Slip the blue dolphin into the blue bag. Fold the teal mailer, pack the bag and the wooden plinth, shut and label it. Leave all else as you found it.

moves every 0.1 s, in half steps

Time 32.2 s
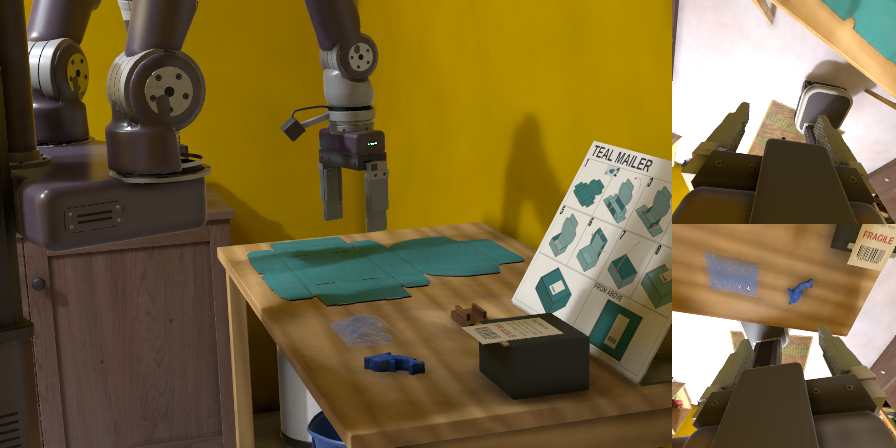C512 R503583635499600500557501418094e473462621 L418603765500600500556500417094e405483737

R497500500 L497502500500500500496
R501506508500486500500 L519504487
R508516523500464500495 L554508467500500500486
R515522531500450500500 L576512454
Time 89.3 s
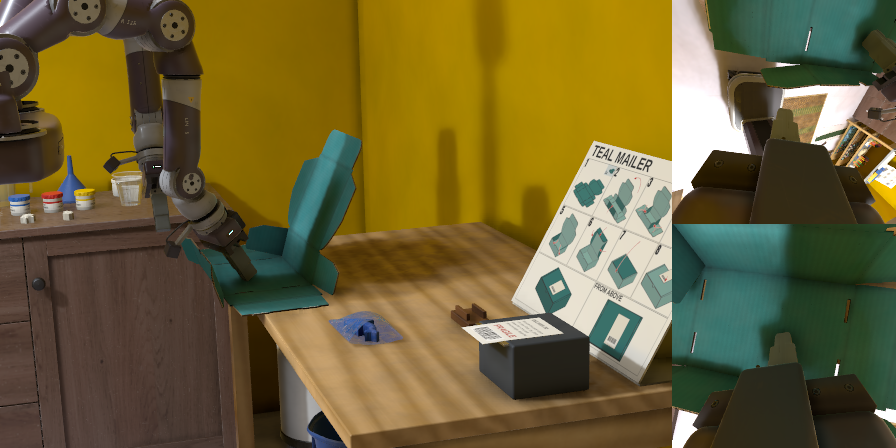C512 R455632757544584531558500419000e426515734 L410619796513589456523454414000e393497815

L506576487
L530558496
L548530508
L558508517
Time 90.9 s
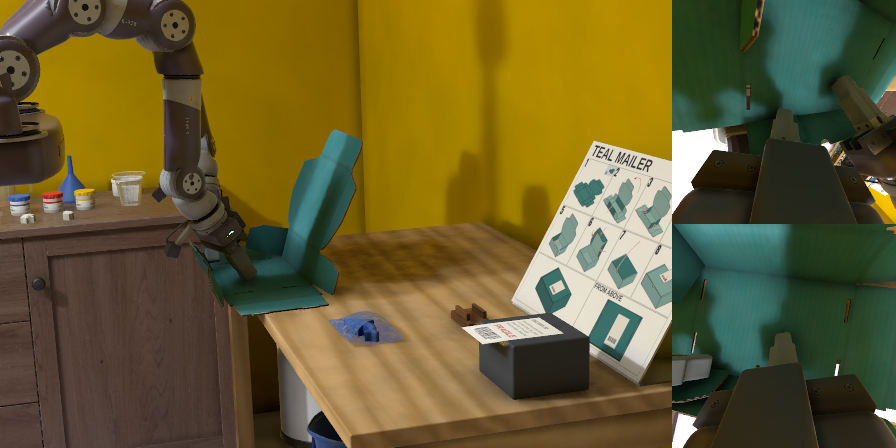C512 R455632757544584531558500419000e426515734 L437629776512589456524454414000e410511797

L511496528
L522490559
L512488572501500498500
L491490572502500494500
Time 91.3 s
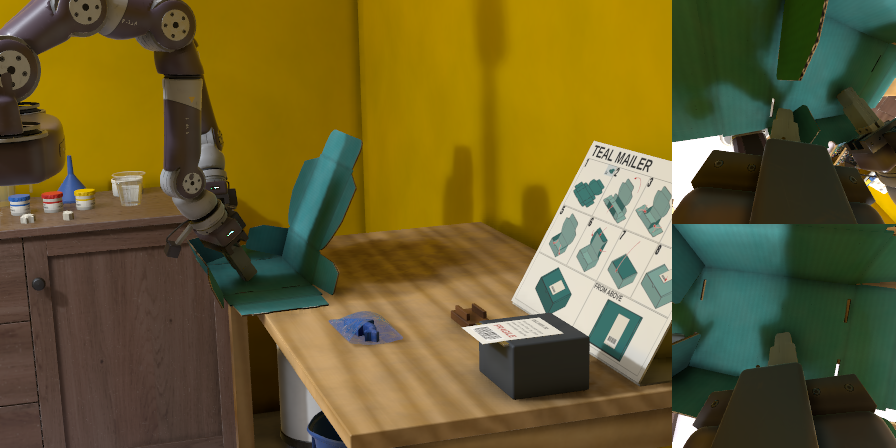C512 R455632757544584531558500419000e426514734 L439627789513588455523453415000e410510805

L475476557508502481500
L459464540511502468500
L447472526514502460500
L437490515515504456500
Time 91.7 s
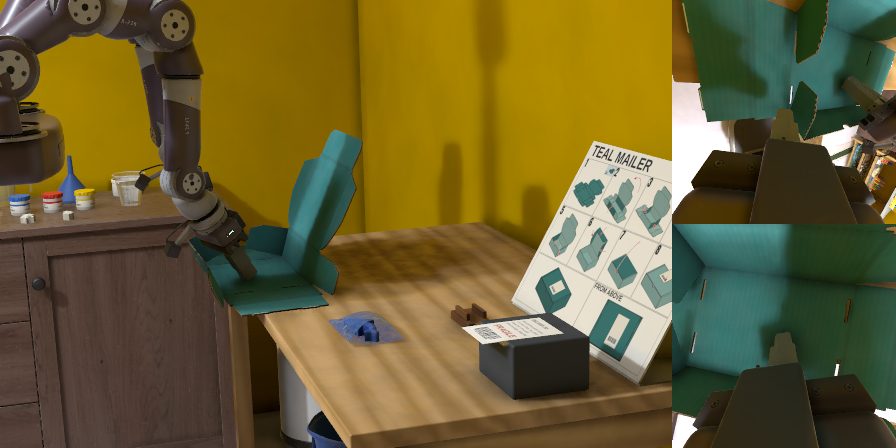C512 R455632757544584531558500419000e426515734 L430621798534586461511456411000e397504811

L431520507515504455500
L431546501516504459500
L451572498512502472500
L476588497506500487500
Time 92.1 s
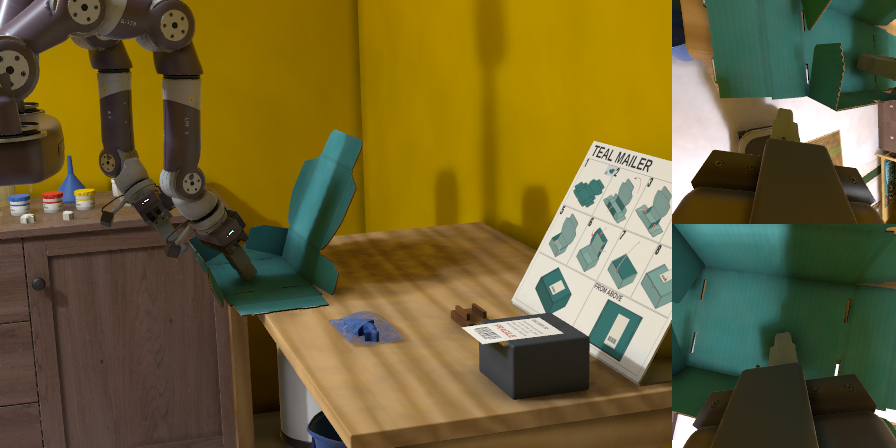C512 R455632757544584531558500419000e426515733 L419632799555577468498463407000e381516812

L498588499501500496500
L512572501
Re503520511 L532544505502500501500e537548517
L544518507
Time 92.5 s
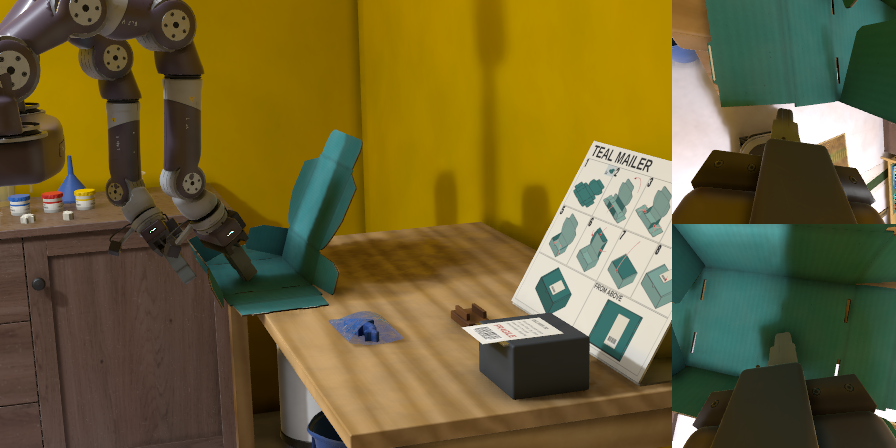C512 R455632757544584531558500419000e426514734 L424645801556577468497463407000e384531814

L532504503
hold
hold
L499502498
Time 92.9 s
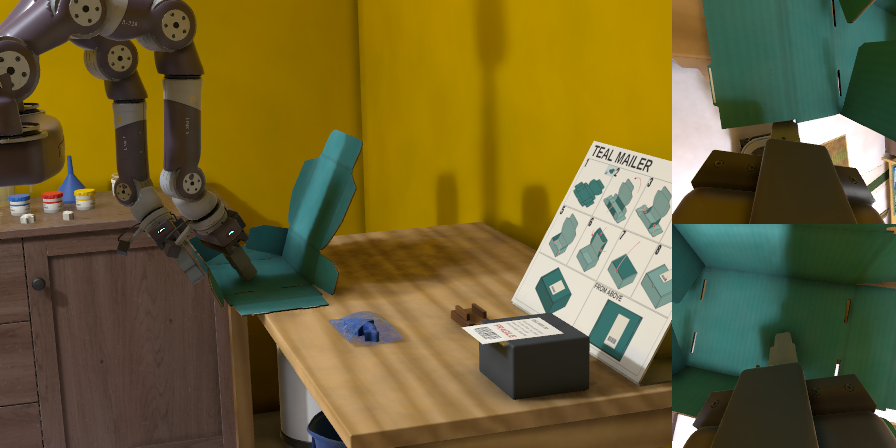C512 R455632757544584531558500419000e426515734 L426645801556577469498464407000e387532814

L501498498
L502480494
L501462490
L505454485
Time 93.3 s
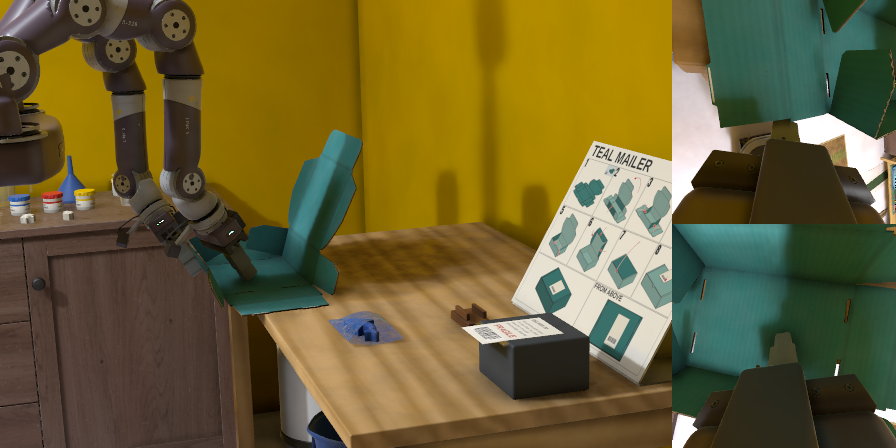C512 R455632757544584531558500419000e426515734 L426640801556577469498464407000e386527813

L506452479
L510454474
L513458470498500501500
L514466473493500508500
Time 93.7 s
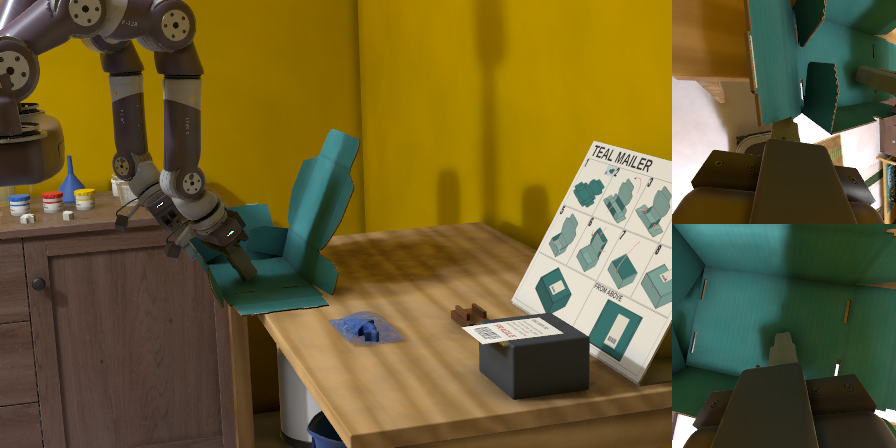C512 R456632757544584531558500419000e426515734 L427630796554578469499463407000e386518809

L513474479487498517500
L511478484483496522500
L510482486481496528500
L512482489481496530500
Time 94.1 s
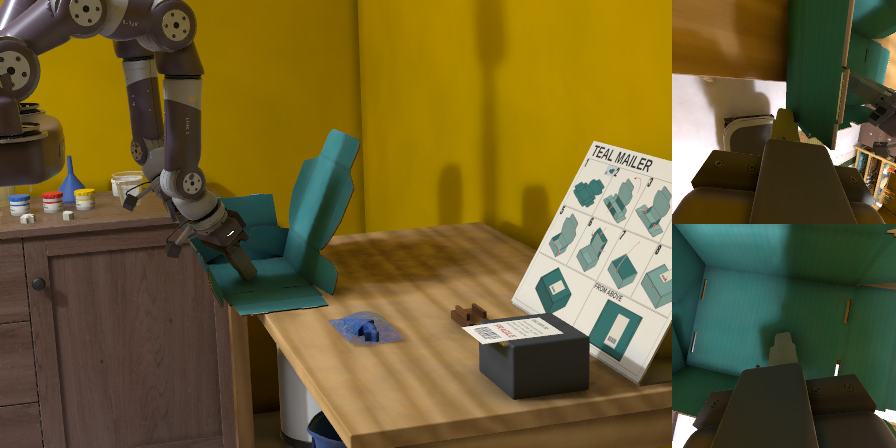C512 R456632757544584531558500419000e426515734 L429626793540583460510453412000e392511809

L515482490483496528500
L524484490488500528500
L532484491490502526500
L538486492495504526500
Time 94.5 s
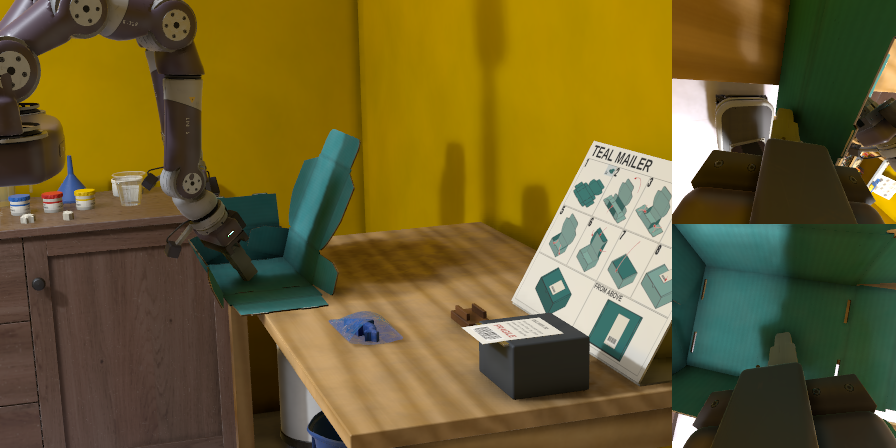C512 R456632757544584531558500419000e426514734 L435622792523586454520449416000e401506810

L538488490500506523500
L530498484508504517500
L522506475512500510500
L514508479
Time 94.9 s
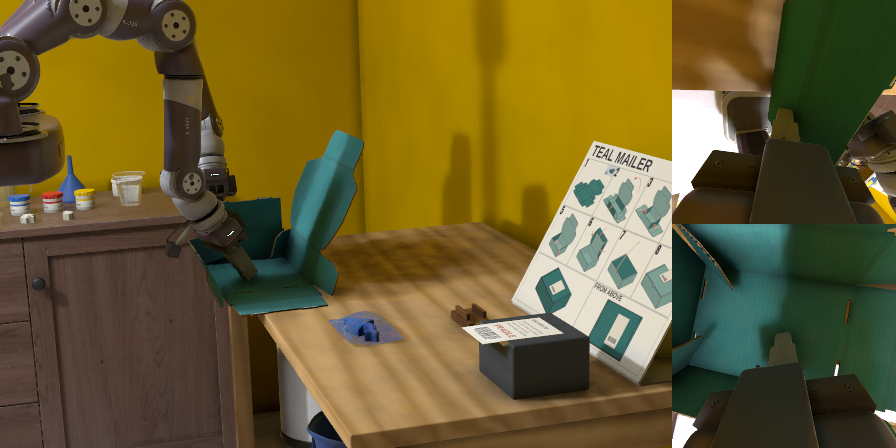C512 R456632757544584531558500418000e426515734 L439621789511590458524456413000e408504806

L509504492
L501492519487500496500
L493478546475500493500
L482474561475500493500
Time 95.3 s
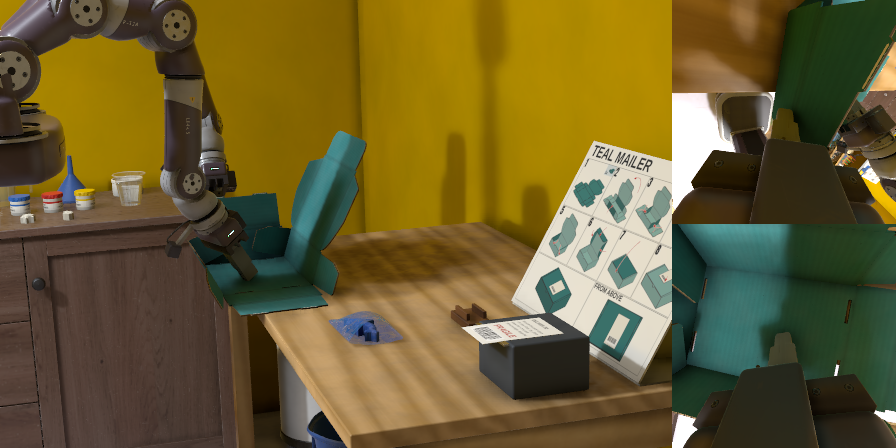C512 R456632757544584531558500419000e426514734 L439618796514584448522446419000e407505812

L476472566481500494500
L477474572
L477474579500500500500
L476464576510500503500
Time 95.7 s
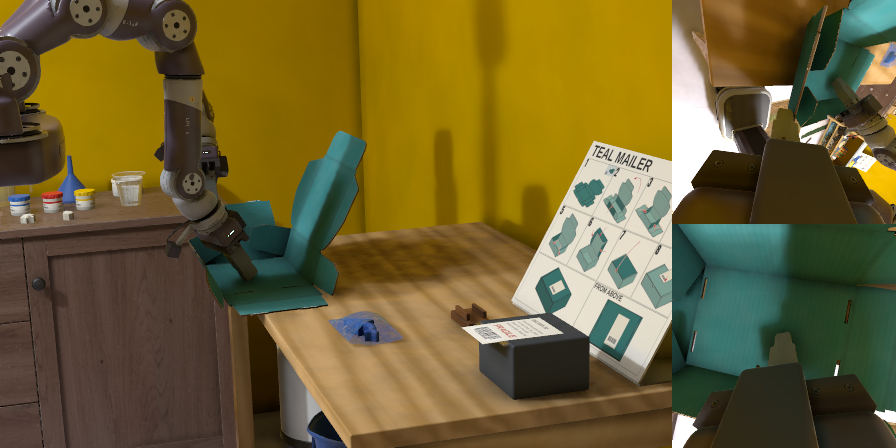C512 R456632757544584531558500419000e426515734 L434612813516581444521442421000e400503825

L479456565515500504500
L489468538511500505500
hold
hold
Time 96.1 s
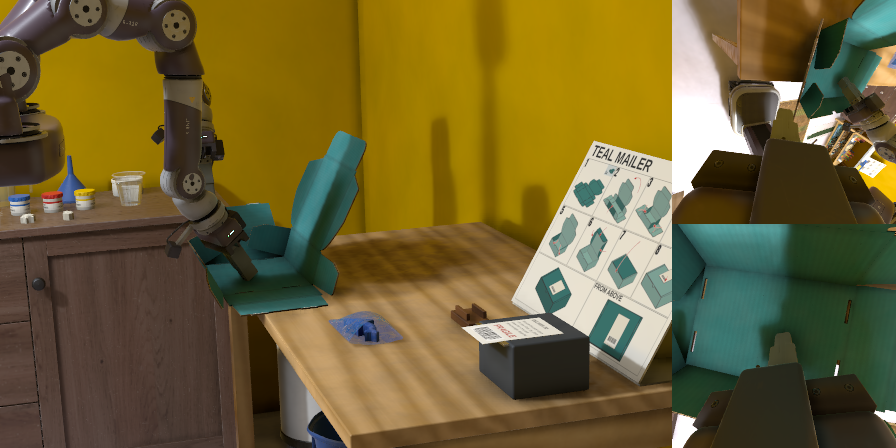C512 R456632757544584531558500419000e426515734 L432607820514585449523447418000e396497827

hold
L511484482510526493510
L525466466519552485500
L531464457522562481500
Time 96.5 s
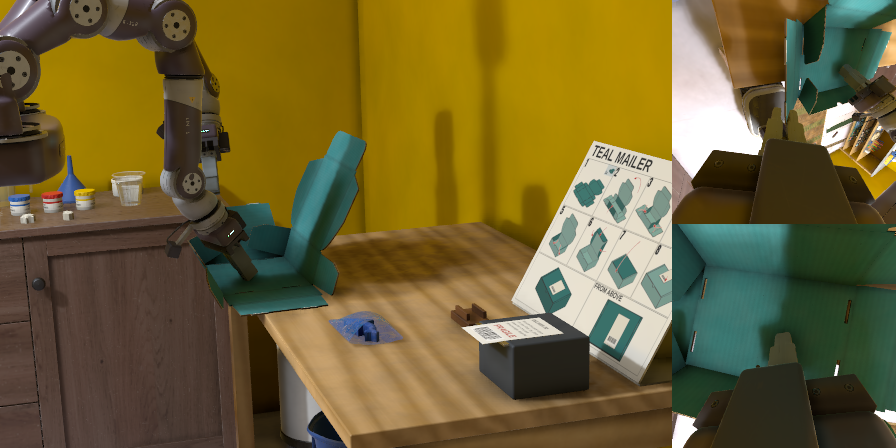C512 R456632757544584531558500419000e426515734 L435602816508589454498454411010e397493822

L531472453522564481509
L532486447520564481500
L534498441518564480510
L534504435518564482500
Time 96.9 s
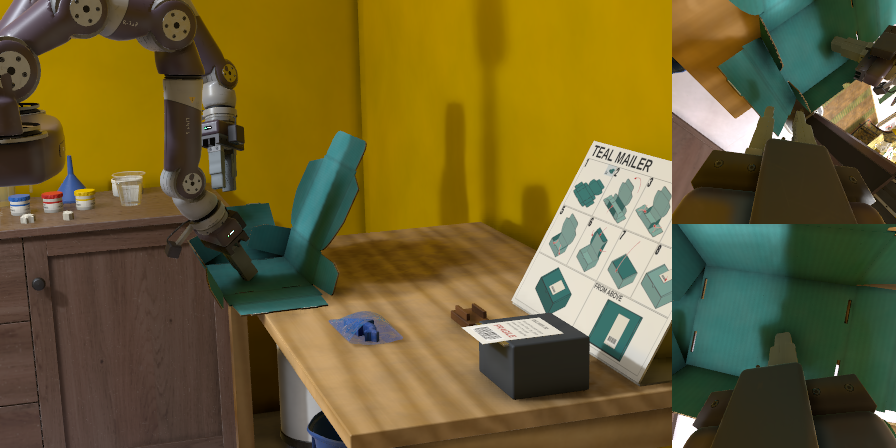C512 R456632757544584531558500419000e426515734 L442600804502594466450471418029e401489809

L532508432518564482510
L532514432516562482500
L532522434516560482508
L532542434516556482500
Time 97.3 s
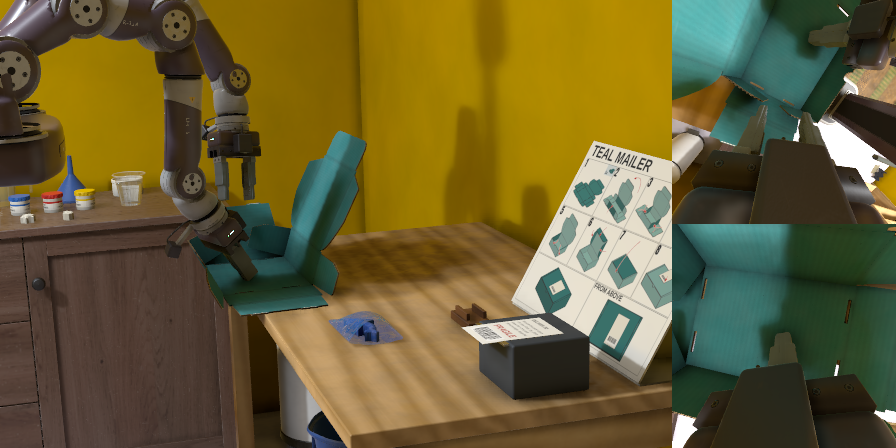C512 R456632757544584531558500419000e426515734 L449603790501597477415489448047e406491796

L529560436513550485507
L525570445510540488500
L519572458507528490500
L509570478504514493500
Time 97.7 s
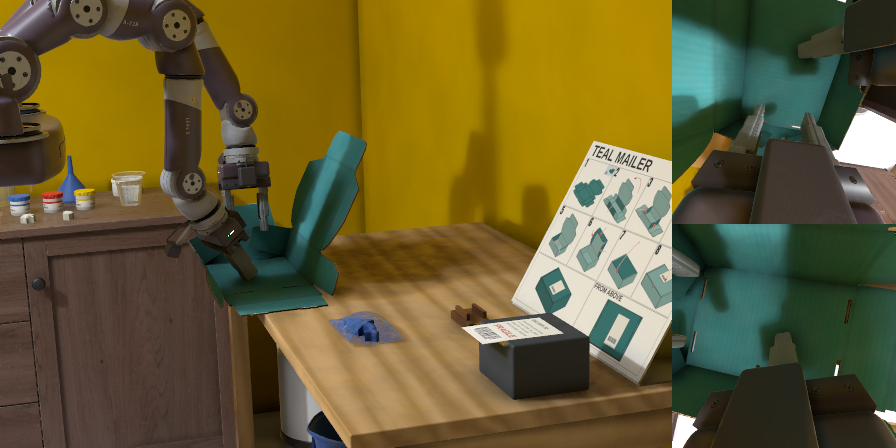C512 R456632757544584531558500419000e426514734 L454618780503599484404499473054e412502787

L500566492501504496500
L498566499
L498562501501498498503
L499546502
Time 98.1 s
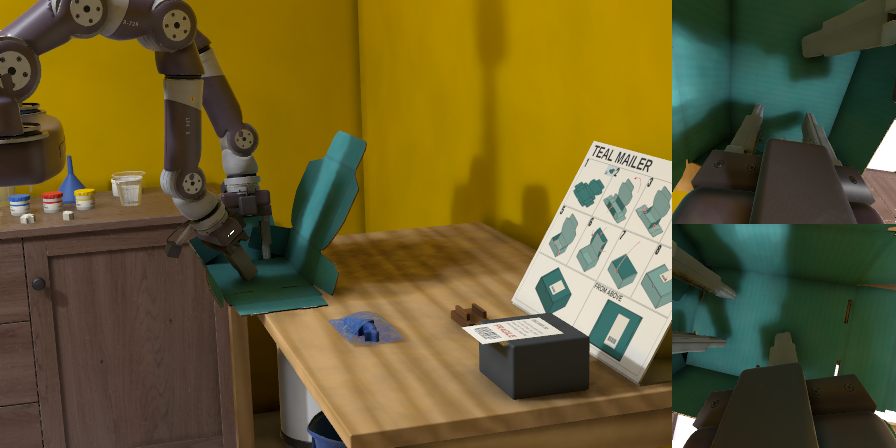C512 R456632757544584531558500419000e426514734 L454631779504599484403500474057e415513786

L500528500
L498520499
L498520499
hold
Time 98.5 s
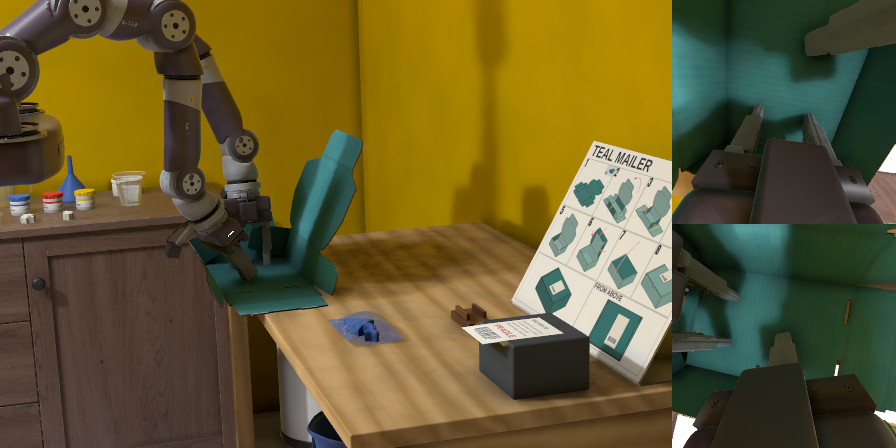C512 R456632757544584532558500419000e426515734 L454633779504599484403500474057e416516786

L498520499
hold
hold
R493478496
R492438493
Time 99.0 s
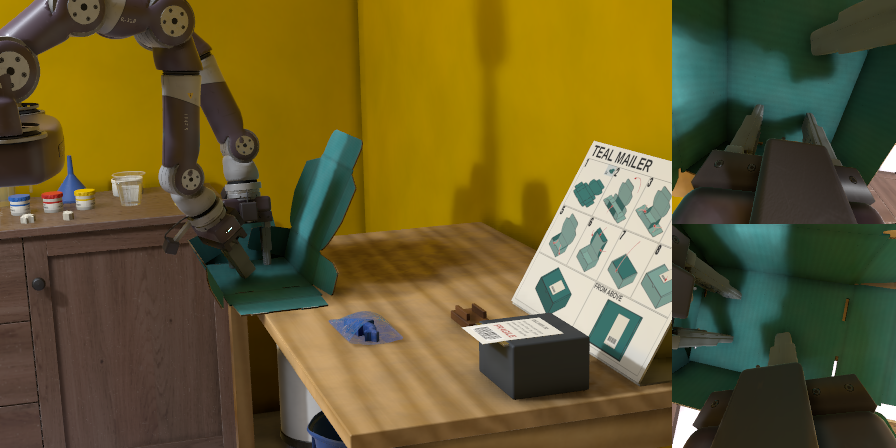C512 R455628757543585531558500419000e426513734 L454633779504599484403500474057e416516786

R500414485
R501418469
R508430446
R511444426
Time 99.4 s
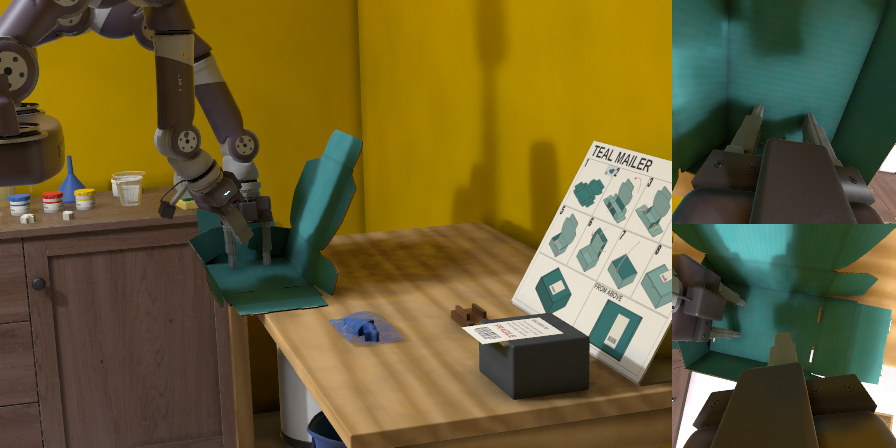C512 R455612749543585531558500419000e423495726 L454633779504599484403500474057e416516786

R514450417
R513454419
R509472448
R504492480
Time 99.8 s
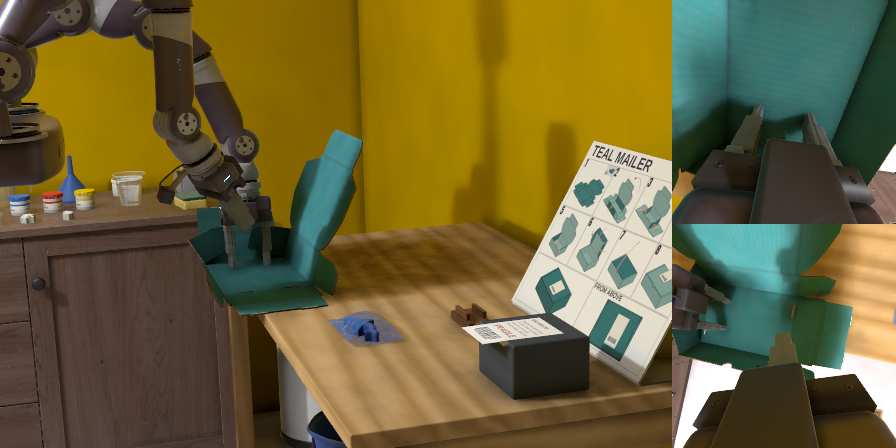C512 R458604736543585531558500419000e424486712 L454633779504599484403500474057e416516786

hold
hold
R502502494498500499500
R509506484494500500500
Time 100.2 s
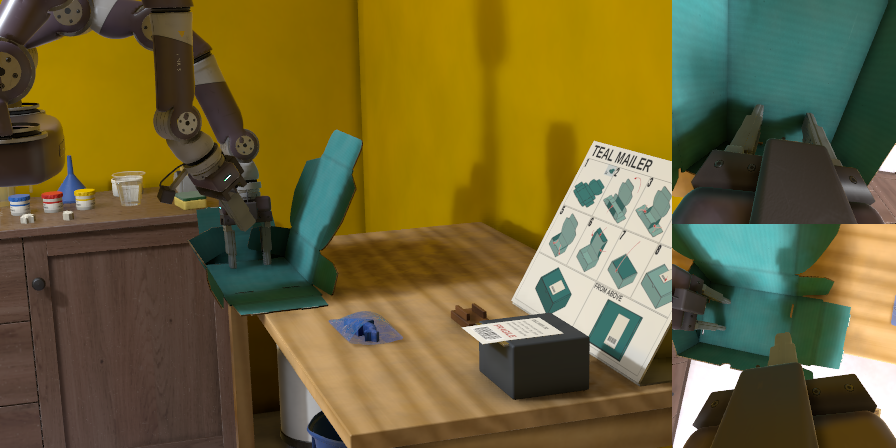C512 R458604735543585530558499419000e424486712 L454633779504599484403500474057e416516786

R521514464485502500500
R533522445477502501500
R538528428469500506500
R537530415468500511500
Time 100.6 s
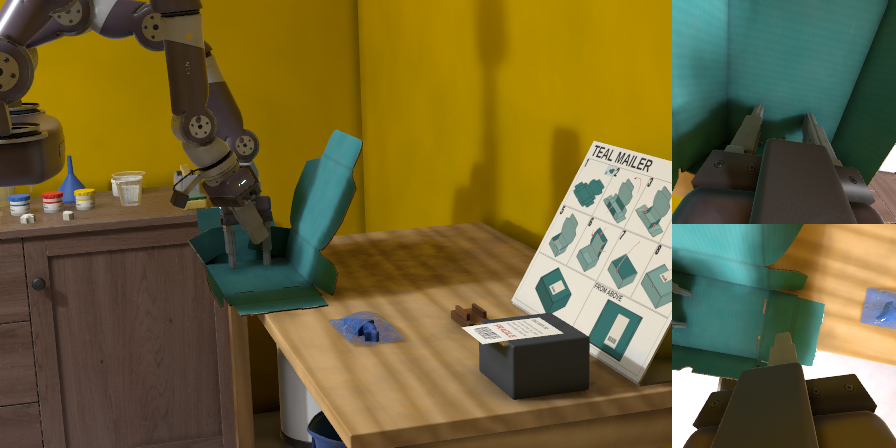C512 R465608723541590515559487420000e426488709 L454633779504599484403500474057e416516786

R532532411470498518500
R521534414476496524500
R512530431488492528500
R512522458504486528500
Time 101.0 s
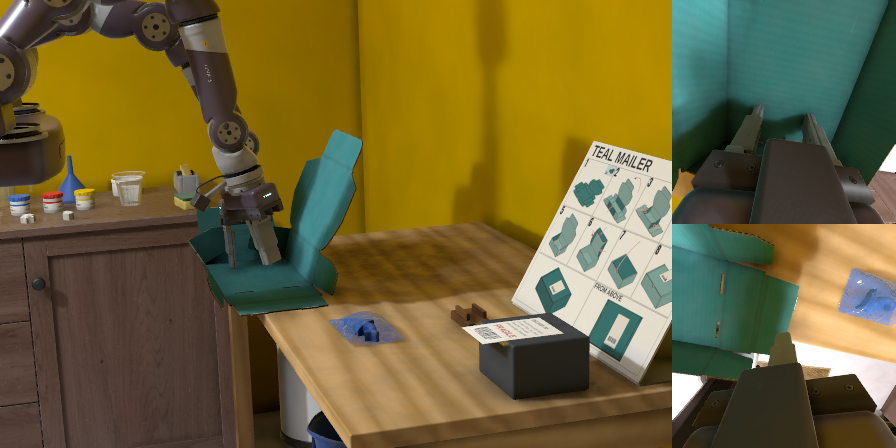C512 R470614709522597502565487425000e431492702 L454633779504599484403500474057e416516786

R522510481520482525500e505536462
R527498502531480513500
R536490513534478504500
R541480516537478494500e517524472
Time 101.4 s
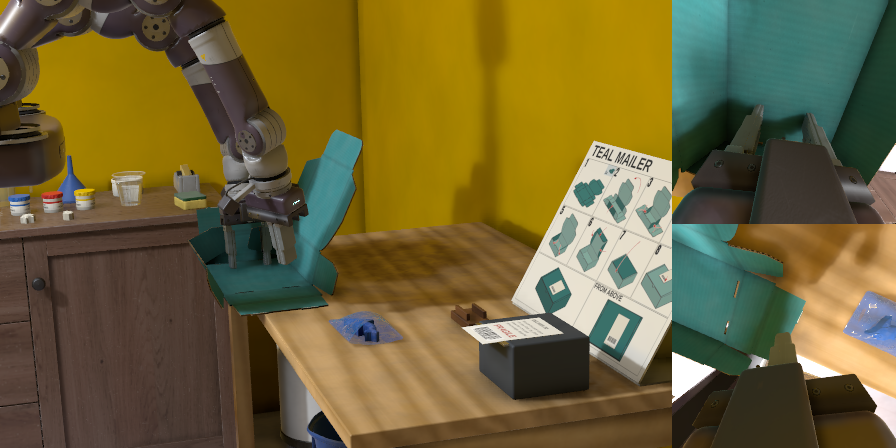C512 R477613711512595528576509436000e431499692 L454633779504599484403500474057e416516786

R543474517534480489500
R538476513529484488500
R527482506520490489500
R514492502510496493500
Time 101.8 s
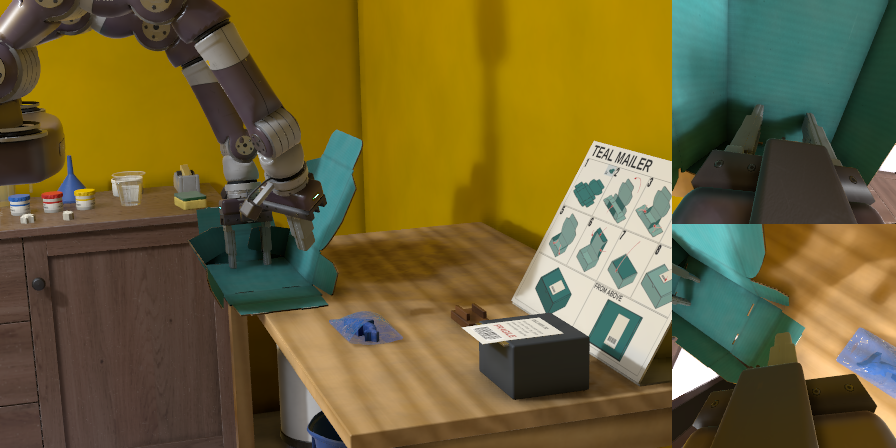C512 R485607713516587546583513446000e433502687 L454633779504599484403500474057e416516786

R502500499
hold
hold
hold
hold
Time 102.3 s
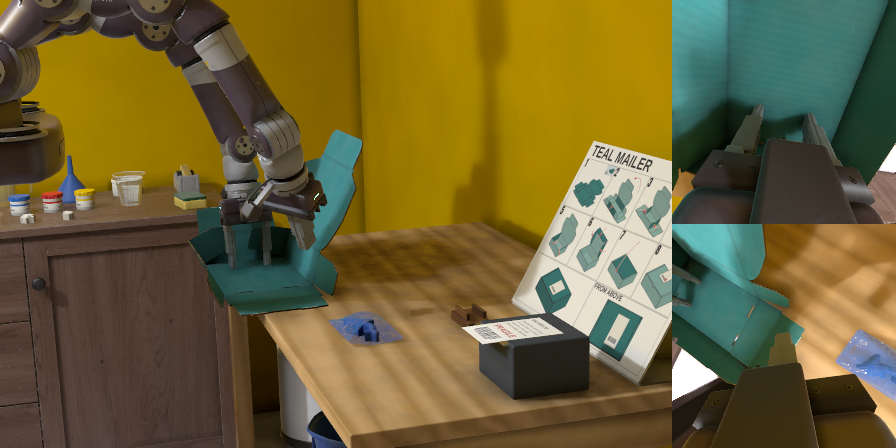C512 R485607713517587547583513446000e433502686 L454633779504599484403500474057e416516786

R538522513
R577542529
R594552536
R592550535
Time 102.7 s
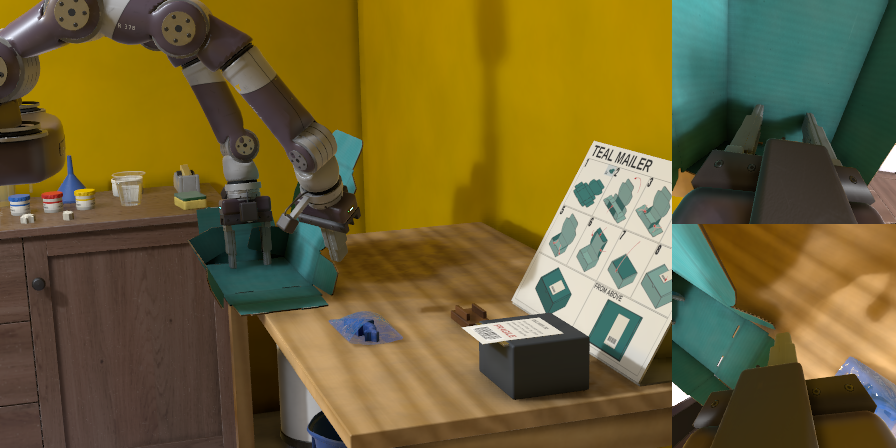C512 R500615720515587547584514447000e439514690 L454633779504599484403500474057e416516786

R576548539
R553544547499502496500
R515540555
R483536559
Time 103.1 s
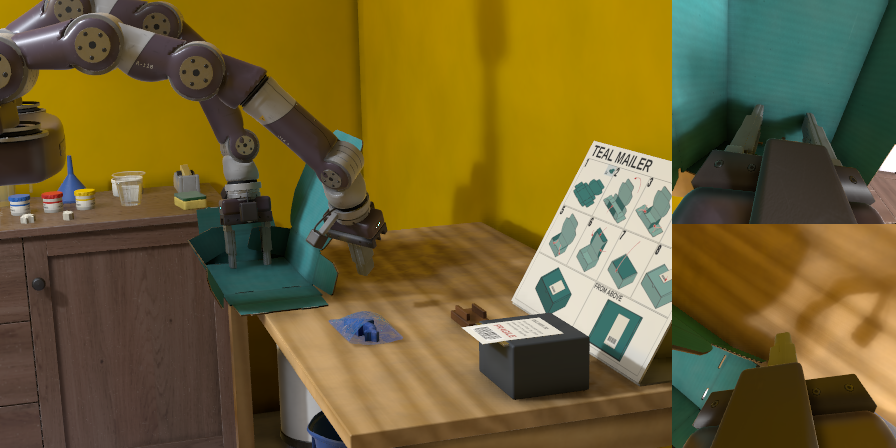C512 R508624731516587547584513447000e443532696 L454633779504599484403500474057e416516786

R455532547
R440524528
R436510498500502500500
R437494480499504502500
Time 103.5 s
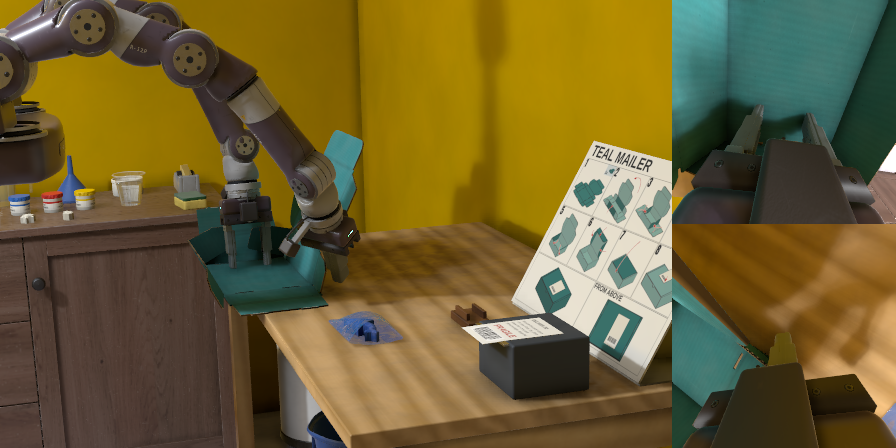C512 R497628735518587546583512445000e440527700 L454633779504599484403500474057e416516786

R434486476499506502500
R429486487499506502500
R427492506499504504500
R429498523497504503500
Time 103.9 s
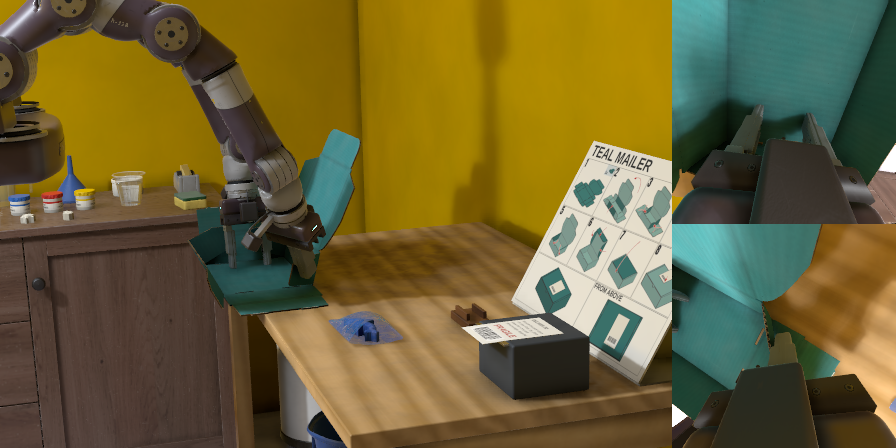C512 R482625734519588544580512441000e434517700 L454633779504599484403500474057e416516786

R438504540498506501500
R451508552499504502500
R471510562499502502500
R492512569
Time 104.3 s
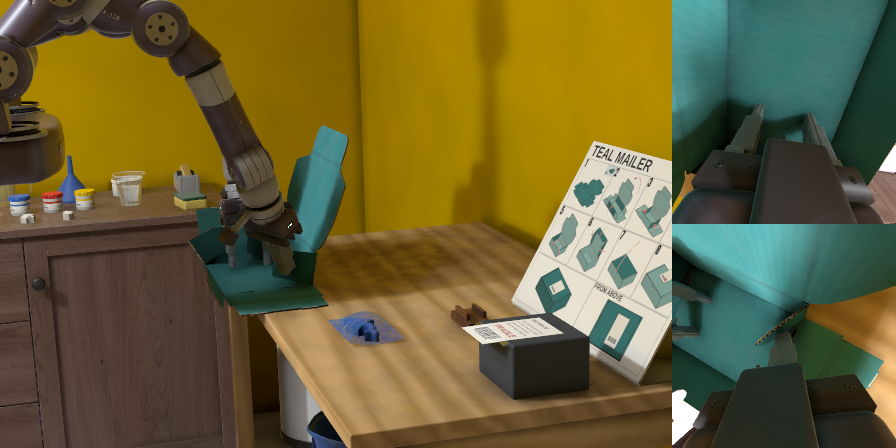C512 R474626746520588542578511438000e428515708 L454633779504599484403500474057e416516786

R513516569
R524516559
R519512535
R505502504
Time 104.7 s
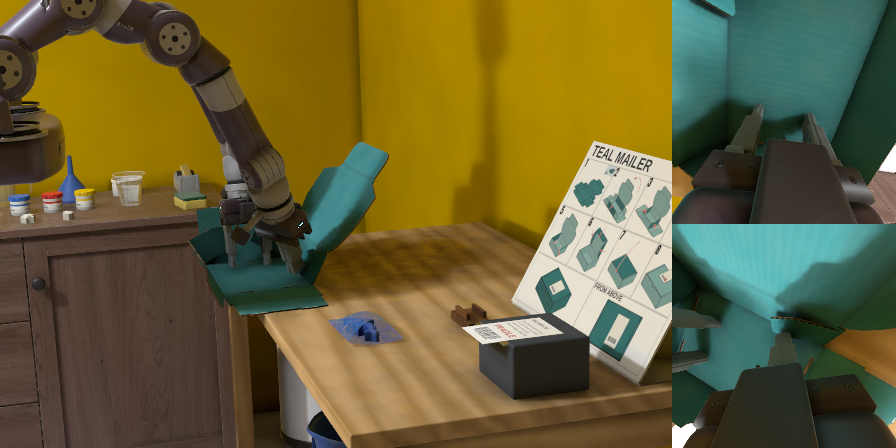C512 R477629756520589542578512439000e430519716 L454633779504599484403500474057e416516786

R487490465
R475484434
R484488418
R497494418501502504500
